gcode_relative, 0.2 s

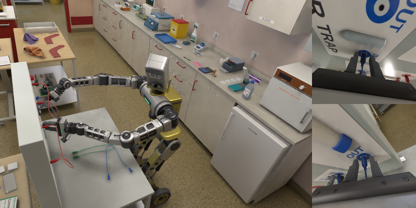R 755 -218 253, 81 33 -49, 5 -86 -50, 30. L 746 -45 231, 89 -46 0, 0 0 100, 30. Base. Camera 682 1064 1168, -42 -69 -59, -89 44 11

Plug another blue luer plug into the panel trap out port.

T1 G91 G1 X-4.1 Y-0.6 Z0.9
T2 G91 G1 X-3.6 Y1.7 Z0.0
